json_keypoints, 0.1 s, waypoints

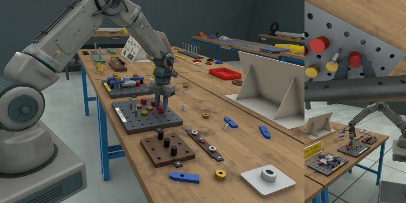R 632 36 46, 0 1 -100, 16 -99 -1, 28. Base. Camera -43 -583 460, 65 65 -39, 72 -70 3
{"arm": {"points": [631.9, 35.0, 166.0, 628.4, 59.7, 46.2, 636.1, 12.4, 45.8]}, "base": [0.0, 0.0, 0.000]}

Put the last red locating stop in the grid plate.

{"arm": {"points": [631.5, 35.5, 165.1, 627.5, 64.1, 45.2, 636.4, 7.9, 45.0]}}
